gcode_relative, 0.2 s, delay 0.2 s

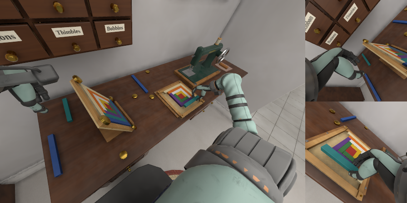R 321 -581 57, -13 17 -98, 99 4 -12, 15, tips 12 25 104, 20 52 105, 5 52 105. L 431 43 303, 0 0 -100, -100 0 0, 26, tips 12 -20 104, 20 -58 105, 5 -59 106. Base. Head -37 41. Camera 189 -53 519, 43 -45 -78, -59 -80 14

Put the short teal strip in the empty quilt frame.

T1 G91 G1 X-0.5 Y-0.1 Z-0.3 A0.0 B0.0 C0.0 S0.0
T2 G91 G1 X0.0 Y0.0 Z0.0 A0.0 B0.0 C0.0 S25.2
